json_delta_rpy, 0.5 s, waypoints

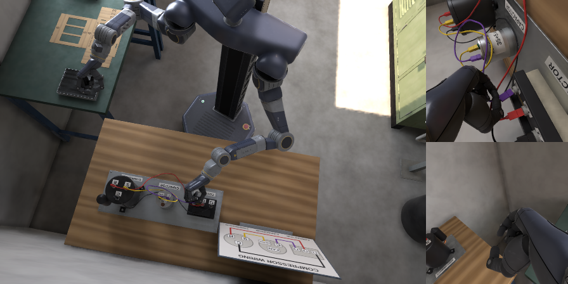R 498 -361 264, 51 57 -64, 74 -67 0, 11, tips 17 29 107, 18 65 108, 6 44 74, -10 40 66, -21 39 60. L 637 221 90, 75 51 -43, -57 82 -1, 0, tips 18 -41 105, 20 -50 106, 6 -44 72, -10 -40 64, -21 -39 58. Base. Camera 751 313 1360, -30 -13 -95, -53 85 5

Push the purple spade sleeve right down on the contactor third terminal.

{"right": {"position": {"x": 1.2, "y": 0.0, "z": -0.6}, "rotation": {"roll": 0.0, "pitch": 0.1, "yaw": 0.0}, "thumb": {"thumb_x": 0.2, "thumb_y": -0.6, "thumb_z": 0.3}, "index": {"index_x": 0.0, "index_y": 0.0, "index_z": -0.1}, "middle": {"middle_x": -0.1, "middle_y": 0.3, "middle_z": -0.6}, "ring": {"ring_x": -0.1, "ring_y": 0.3, "ring_z": -0.5}, "little": {"little_x": 0.7, "little_y": -0.2, "little_z": -0.4}}, "left": {"position": {"x": -1.4, "y": 4.1, "z": -26.2}, "rotation": {"roll": 0.1, "pitch": 1.0, "yaw": 0.3}, "thumb": {"thumb_x": 4.8, "thumb_y": -25.7, "thumb_z": -21.1}, "index": {"index_x": 6.6, "index_y": 23.8, "index_z": -21.7}, "middle": {"middle_x": 0.1, "middle_y": -0.1, "middle_z": -5.6}, "ring": {"ring_x": 0.1, "ring_y": 0.2, "ring_z": -5.8}, "little": {"little_x": 0.5, "little_y": 0.0, "little_z": -4.5}}, "base": {"forward": 0.1, "left": -0.1, "turn_left": -0.1}}
